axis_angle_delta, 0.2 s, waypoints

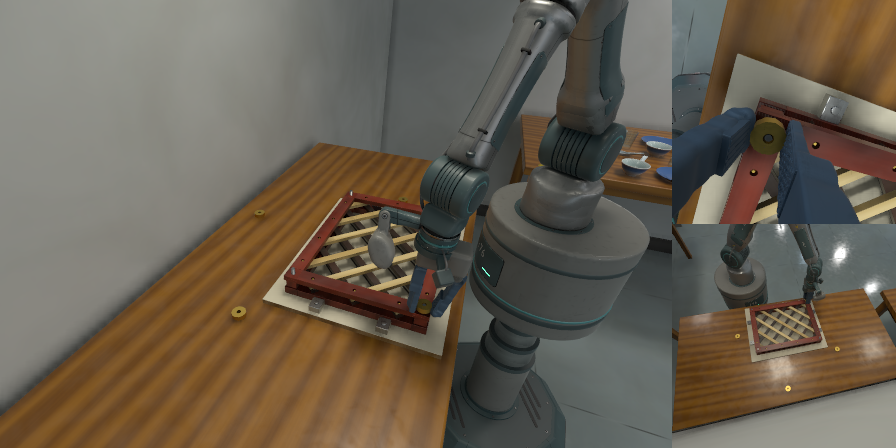R 413 258 72, 8 -2 -100, 94 -34 8, 26. Base. Camera 585 742 576, -3 -83 -56, -100 3 2

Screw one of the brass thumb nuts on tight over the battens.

position: 0.2 -0.4 0.0; rotation: -0.02 -0.04 -1.00 9.5; gripper: 4.1
base: 0.0 0.0 0.0
